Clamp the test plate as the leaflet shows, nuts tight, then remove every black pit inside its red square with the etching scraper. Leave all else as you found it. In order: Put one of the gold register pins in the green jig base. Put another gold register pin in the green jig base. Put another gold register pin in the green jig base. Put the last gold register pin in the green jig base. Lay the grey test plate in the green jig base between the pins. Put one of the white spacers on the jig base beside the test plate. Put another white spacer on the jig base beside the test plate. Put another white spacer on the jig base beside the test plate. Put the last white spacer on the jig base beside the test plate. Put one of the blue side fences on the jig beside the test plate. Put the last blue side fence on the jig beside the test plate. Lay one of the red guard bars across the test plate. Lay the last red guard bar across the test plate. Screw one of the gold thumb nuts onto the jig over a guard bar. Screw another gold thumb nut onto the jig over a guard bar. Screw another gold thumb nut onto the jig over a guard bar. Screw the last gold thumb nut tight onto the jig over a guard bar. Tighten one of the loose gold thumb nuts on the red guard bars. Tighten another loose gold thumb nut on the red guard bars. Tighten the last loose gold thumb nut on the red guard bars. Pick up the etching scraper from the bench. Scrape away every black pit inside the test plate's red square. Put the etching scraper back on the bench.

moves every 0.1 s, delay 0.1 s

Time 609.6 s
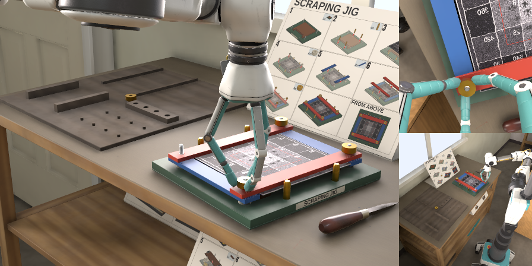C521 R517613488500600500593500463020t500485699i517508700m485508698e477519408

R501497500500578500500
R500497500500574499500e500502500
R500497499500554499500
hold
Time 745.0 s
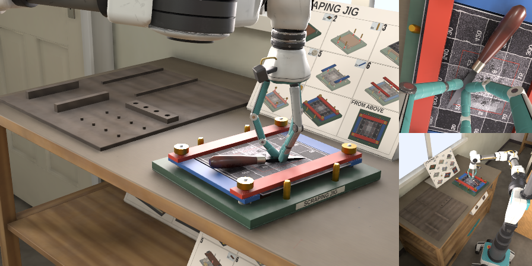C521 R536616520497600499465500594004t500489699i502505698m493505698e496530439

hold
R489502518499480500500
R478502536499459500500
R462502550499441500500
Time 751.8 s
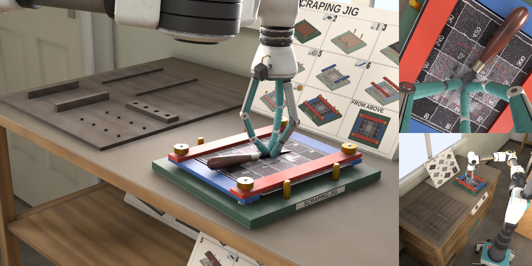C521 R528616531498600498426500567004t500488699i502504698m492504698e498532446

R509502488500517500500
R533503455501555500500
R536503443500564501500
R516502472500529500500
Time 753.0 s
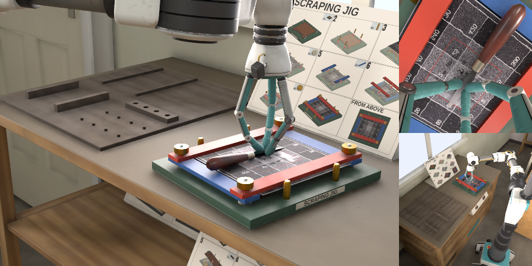C521 R533616524498600499450500587004t500489699i502505698m493505698e497531441

R491502513500483500500
R466502545499445500500
R455502552499436499500e510506534
R477502523499471500500e504503515
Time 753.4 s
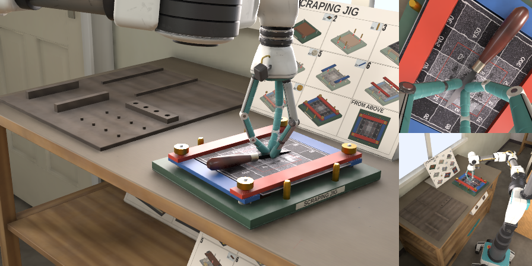C521 R528616530498600498425500567004t500487699i502504698m492504698e498532446

R509502488500517500500e498497493
R533503455501555501500
R536503443501564501500
R516502472500529500500
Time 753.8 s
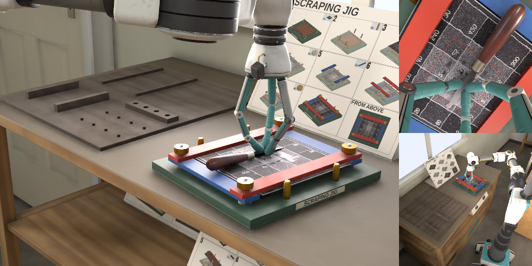C521 R533616524497600499450500587004t500489699i502505698m493505698e497530441

R491502513499483500500
R466502546499445500500
R454502553499435500500
R474502527500467500500e505502517
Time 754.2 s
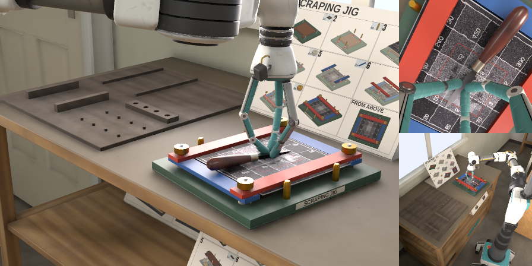C521 R528616530498600498425500567004t500488699i502504698m492504698e498532446

R505502494500509500500
R529502464500544500500
R536503450500557501500
R526502458500546501500
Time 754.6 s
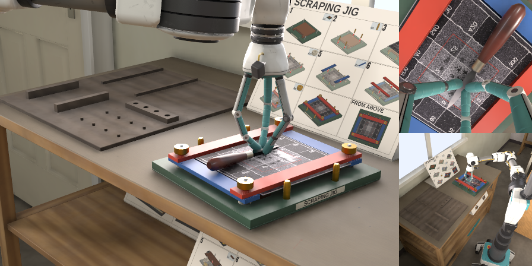C521 R532616526498600498442500582004t500489699i502505698m493505698e497531443

R514502474
R504502489500511500500
hold
hold
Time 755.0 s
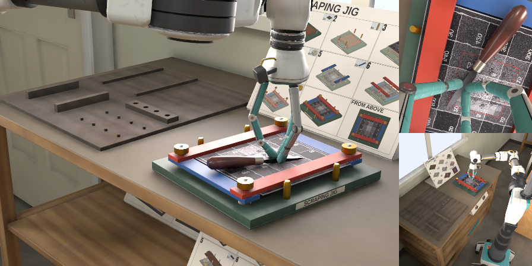C521 R535616520497600499463499593004t500489699i502505698m493505698e496530439

hold
R489502518499479500500
R478502537499459500500
R462502551500441500500
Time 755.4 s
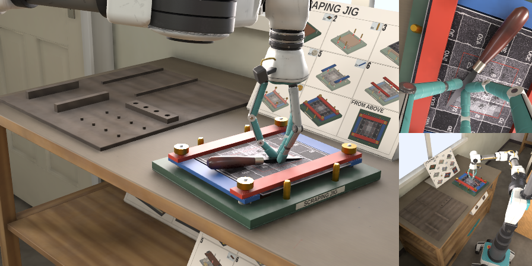C521 R533616523497600499448500586004t500488699i502504698m492504698e497531442

R457502546500443500500
R481502517500478500500
R513502483500521500500
R535503452500557500500
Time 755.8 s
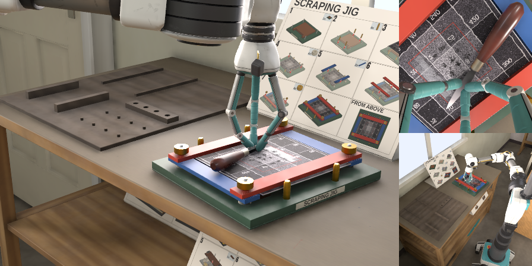C521 R526616533498600498422500563004t500488699i502505698m493505698e498532447

R538503441500565500500
R516503471500530500500
R491502513500483500500e504501512
R465502547499445500500e510507533
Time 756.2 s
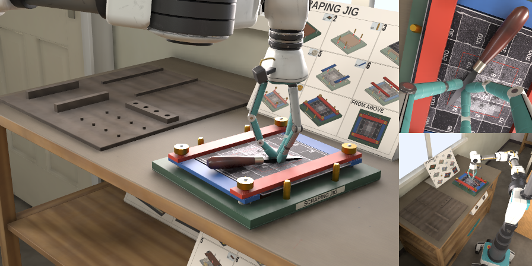C521 R534616522498600499455500589004t500488699i502504698m492504698e496531440

R454502554499435500500e510507535
R476502525499471500500e504504515
R510502487500517500500e498499493
R534502453501555501500e491493469
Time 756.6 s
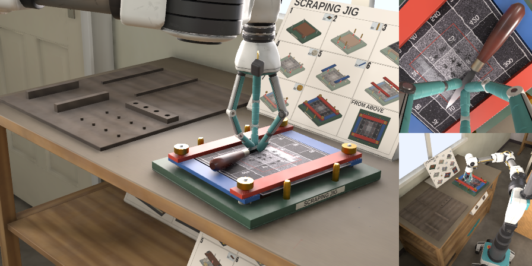C521 R526616532499600497423501563004t500488699i502505698m493505698e498532447

R537503441501564501500
R516502471500529501500
R490502514500483500500
R465502547499445500500
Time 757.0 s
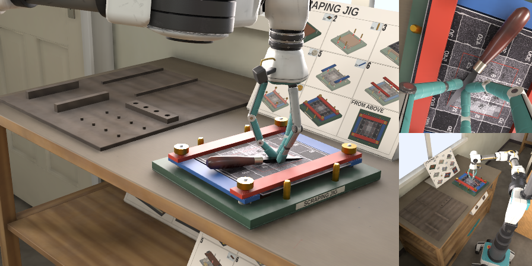C521 R534616522497600499454499589004t500488699i502505698m492504698e496530440

R454502554499436499500
R476502524499471500500
R510502487500517500500
R534502453501555501500
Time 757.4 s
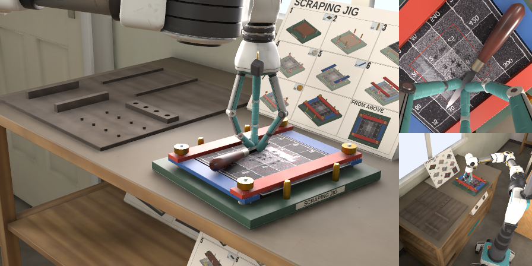C521 R526616532499600497423501563004t500488699i502505698m493504698e498533447

R537503441501564501500
R516502471500529500500
R491502514500483500500e504502512
R465502547499445500500e510506532
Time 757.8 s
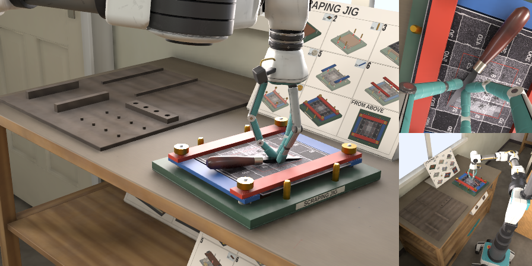C521 R534616521497600499454500589004t500488699i502505698m492504698e496531440

R454502554499436500500
R476502524499471500500
R509502488500517500500
R534502454500555500500
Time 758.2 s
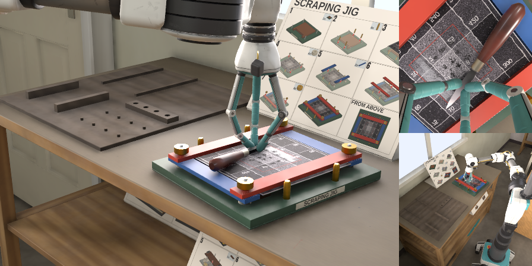C521 R526616532499600497423501563004t500488699i502505698m493505698e498532447

R537503441501564501500
R516502471500529501500
R491502513500483500500
R465502547499445500500e510509533
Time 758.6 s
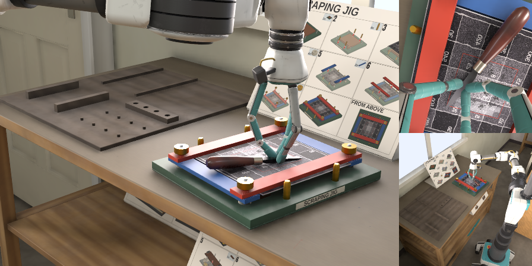C521 R534616521497600499454499589004t500488699i502505698m492504698e496530440

R454502554499436499500e510508535
R476502525499471500500
R510502488500517500500
R534502453501555501500
